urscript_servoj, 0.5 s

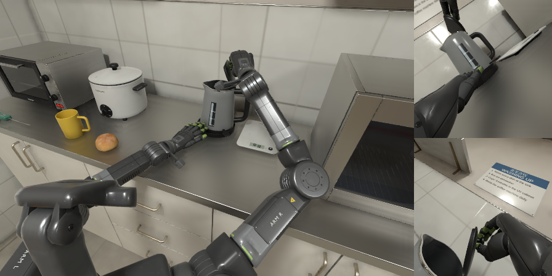R joints -12 112 64 77 58 -34 32, 658 -554 293, 82 -28 -50, 51 -7 86, 9, tips 15 33 124, 22 56 125, 4 59 124, -12 53 122, -27 55 109. L joints 114 -22 -88 46 74 -18 18, 622 -376 -24, 31 -55 -78, -35 69 -63, 27, tips 56 -104 74, 27 -141 100, 4 -152 104, -17 -145 97, -40 -123 85. Torso joints 86. Camera -59 -142 554, 74 -31 -59, -39 -92 1
servoj([-0.2159, 1.9525, 1.1213, 1.3471, 1.0151, -0.5931, 0.5625]) # right
rq_move(230) # right
set_thumb([0.015, 0.033, 0.124]) # right
set_index([0.022, 0.056, 0.125]) # right
set_middle([0.004, 0.059, 0.124]) # right
set_ring([-0.012, 0.053, 0.122]) # right
set_little([-0.027, 0.055, 0.109]) # right
servoj([1.9830, -0.3765, -1.5344, 0.7992, 1.2897, -0.3129, 0.3072]) # left
rq_move(182) # left
set_thumb([0.056, -0.104, 0.074]) # left
set_index([0.027, -0.141, 0.100]) # left
set_middle([0.004, -0.152, 0.104]) # left
set_ring([-0.017, -0.145, 0.097]) # left
set_little([-0.040, -0.123, 0.085]) # left
set_torso([0.086])

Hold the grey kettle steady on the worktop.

servoj([-0.2248, 1.9152, 1.1394, 1.3566, 0.9845, -0.5842, 0.7066]) # right
rq_move(255) # right
set_thumb([0.008, 0.050, 0.118]) # right
set_index([0.020, 0.045, 0.121]) # right
set_middle([0.005, 0.055, 0.124]) # right
servoj([1.9829, -0.3793, -1.5336, 0.7940, 1.2989, -0.3164, 0.2977]) # left
set_thumb([0.055, -0.104, 0.075]) # left
set_index([0.027, -0.143, 0.097]) # left
set_middle([0.004, -0.153, 0.103]) # left
